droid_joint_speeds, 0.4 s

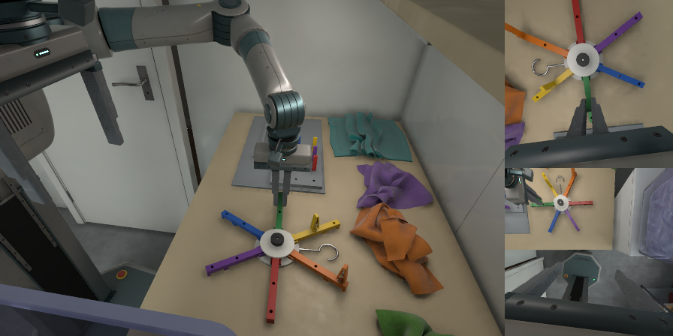R joints 123 25 -96 124 -60 81 -85, 412 -53 358, 0 0 -100, 0 -100 0, 128. L joints 93 38 -112 93 91 -70 -24, 640 243 67, 0 0 -100, -98 -20 0, 11. Torso joints 773. Base. Camera 753 -278 592, -27 74 -62, 95 32 -3

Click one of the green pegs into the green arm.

[0.00, 0.00, 0.00, -0.01, 0.00, 0.00, -0.01, 0.00, -0.08, -0.02, 0.00, -0.06, -0.05, 0.05, -0.02, 1.00, 0.000, 0.000, 0.000, 0.000]
